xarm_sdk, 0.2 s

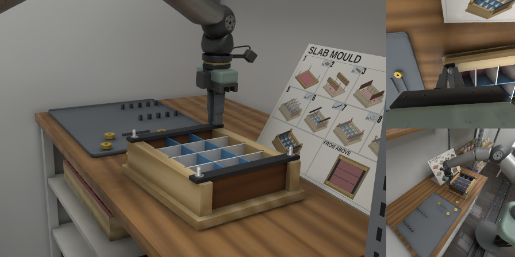R 697 49 101, 0 0 -100, 0 -100 0, 14. Base. Camera 128 -878 400, 46 84 -29, 88 -48 2
arm.set_servo_cartesian([697.4, 49.2, 101.5, 180.0, 0.0, 0.2])
arm.set_gripper_position(111)
base.move(0.0, 0.0, 0.0)

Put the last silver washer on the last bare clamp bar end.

arm.set_servo_cartesian([697.3, 49.2, 101.8, 180.0, 0.1, 0.2])
arm.set_gripper_position(196)
base.move(0.0, 0.1, 0.0)
